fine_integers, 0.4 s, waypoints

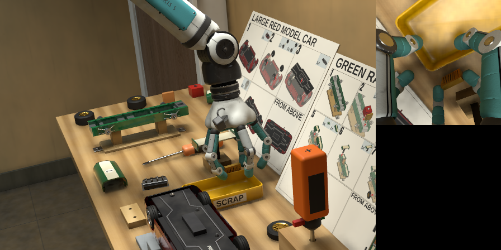R 707 -34 40, 5 -20 -98, -24 95 -21, 74, tips 0 -45 147, 43 -14 146, 27 37 146, -27 37 146, -43 -14 146. Base. Camera 491 -1191 628, 10 92 -38, 98 -15 -11
70743,-3368,3976,-3838,30751,-3240,7431,0,-4465,14682,4290,-1378,14646,2687,3661,14649,-2689,3660,14650,-4326,-1386,14647,0,0,0

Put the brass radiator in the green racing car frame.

70710,-3073,3991,-3843,30753,-3240,6522,0,-4073,14580,3810,-1237,14544,2372,3303,14549,-2375,3302,14550,-3845,-1243,14545,0,0,0
